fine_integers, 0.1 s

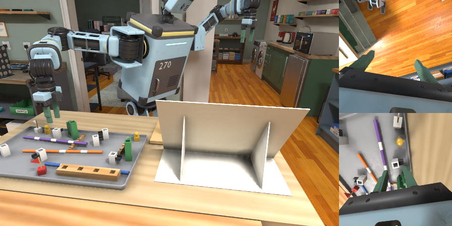R 37 -659 959, 0 0 -100, -57 82 0, 40. L 346 430 1230, 0 0 -100, 0 100 0, 110. Base. Camera 943 -937 1339, -62 68 -40, 74 68 1
3651,-65850,95916,9438,-29958,-28,4008,34602,43020,123005,12,-31414,19,11000,0,0,0

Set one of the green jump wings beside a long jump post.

3432,-65838,94616,9431,-29916,-14,4008,34657,43005,123008,11,-31410,6,11000,15,12,-1
